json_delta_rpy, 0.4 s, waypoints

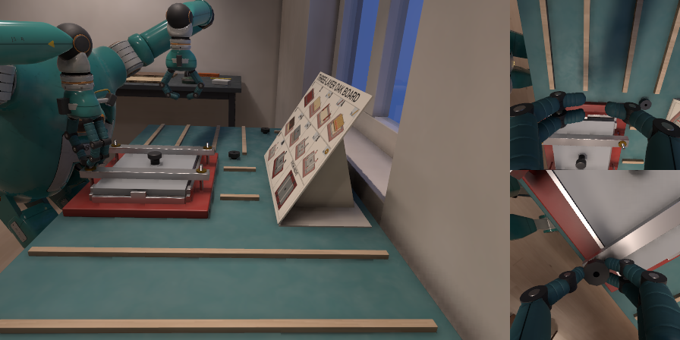R 348 -224 914, 0 0 -100, 99 -17 0, 25, tips 0 -21 144, 12 21 146, -12 21 146. L 355 162 981, 0 0 -100, 93 38 1, 23, tips 0 21 130, 12 -19 130, -12 -19 131. Base. Camera 927 -778 1178, -31 88 -36, 94 34 4

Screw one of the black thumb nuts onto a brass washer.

{"right": {"position": {"x": 2.7, "y": 0.9, "z": -1.1}, "rotation": {"roll": -0.1, "pitch": 0.0, "yaw": -52.6}, "grip": 0.08, "thumb": {"thumb_x": 0.0, "thumb_y": 25.6, "thumb_z": -11.6}, "index": {"index_x": 0.0, "index_y": -21.5, "index_z": -7.9}, "middle": {"middle_x": 0.0, "middle_y": -20.0, "middle_z": -7.1}}, "left": {"position": {"x": 0.2, "y": 0.1, "z": -0.1}, "thumb": {"thumb_x": 0.0, "thumb_y": 0.6, "thumb_z": -0.7}, "index": {"index_x": 0.0, "index_y": -0.1, "index_z": -0.1}, "middle": {"middle_x": 0.0, "middle_y": -0.6, "middle_z": -0.1}}, "base": {"forward": 0.0, "left": -0.3, "turn_left": 0.0}}
